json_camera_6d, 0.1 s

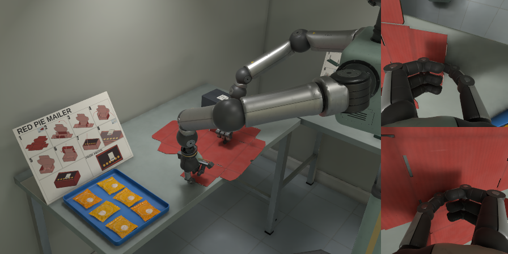R 161 66 1895, -21 95 24, -50 11 -86, 0, tips 0 9 139, 23 11 108, 0 11 108, -23 11 108. L 11 205 1645, 10 73 68, -52 62 -59, 0, tips 0 2 146, 23 -11 108, 0 -11 108, -23 -11 108. Base. Camera 1051, 2 -85 -52
{"right": {"position": [0.161, 0.066, 1.895], "rotation": [0.842, 0.301, -0.449, -0.498, 0.112, -0.860], "gripper": 0.000, "thumb": [0.000, 0.009, 0.139], "index": [0.023, 0.011, 0.108], "middle": [0.000, 0.011, 0.108], "ring": [-0.023, 0.011, 0.108]}, "left": {"position": [0.011, 0.205, 1.645], "rotation": [0.851, 0.294, -0.436, -0.516, 0.623, -0.588], "gripper": 0.000, "thumb": [0.000, 0.002, 0.146], "index": [0.023, -0.011, 0.108], "middle": [0.000, -0.011, 0.108], "ring": [-0.023, -0.011, 0.108]}, "base": [0.000, 0.000, 0.000]}

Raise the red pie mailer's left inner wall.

{"right": {"position": [0.161, 0.078, 1.897], "rotation": [0.843, 0.294, -0.451, -0.500, 0.116, -0.858], "gripper": 0.003, "thumb": [0.000, -0.010, 0.150], "index": [0.023, 0.011, 0.109], "middle": [0.000, 0.011, 0.108], "ring": [-0.023, 0.011, 0.109]}, "left": {"position": [0.012, 0.201, 1.647], "rotation": [0.849, 0.295, -0.439, -0.518, 0.627, -0.582], "gripper": 0.000, "thumb": [0.000, -0.003, 0.145], "index": [0.023, -0.011, 0.108], "middle": [0.000, -0.012, 0.109], "ring": [-0.023, -0.011, 0.108]}, "base": [0.000, 0.000, 0.000]}
